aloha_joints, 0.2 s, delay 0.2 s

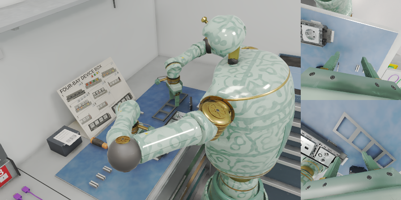R joints 92 42 -92 120 -131 105 -4, 416 -154 94, -1 0 -100, 76 -65 -1, 67. L joints 122 67 -121 131 117 -91 87, 381 288 126, 0 0 -100, 2 100 0, 67. Torso joints 281. Base. Camera -121 884 904, 46 -69 -56, -86 -51 -8
[2.138, 1.168, -2.119, 2.278, 2.046, -1.594, 1.525, 0.61, 1.598, 0.735, -1.601, 2.088, -2.294, 1.833, -0.078, 0.61, 0.281, 0.000, 0.000, 0.000]

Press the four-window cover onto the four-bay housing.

[2.138, 1.168, -2.119, 2.278, 2.046, -1.595, 1.525, 0.61, 1.677, 0.802, -1.714, 1.939, -2.197, 1.695, -0.825, 0.61, 0.281, 0.000, 0.000, 0.000]
